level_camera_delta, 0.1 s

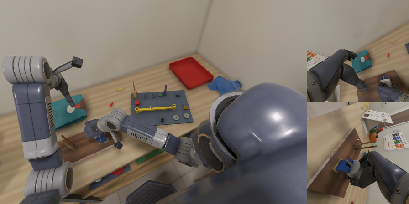R -282 648 298, -20 86 46, -91 0 -41, 33, tips 16 13 124, 15 77 125, 6 45 63, -11 43 56, -22 42 51. L -337 415 346, 0 100 0, 57 0 -82, 96, tips 15 12 123, 21 -106 124, 4 -106 125, -13 -107 122, -28 -104 102. Base. Camera 739, 0 80 60, 100 0 0

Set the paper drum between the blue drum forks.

R501504500500500500485t501523496i503478495m500500500r500500500l501499501 L500500500 B500500500
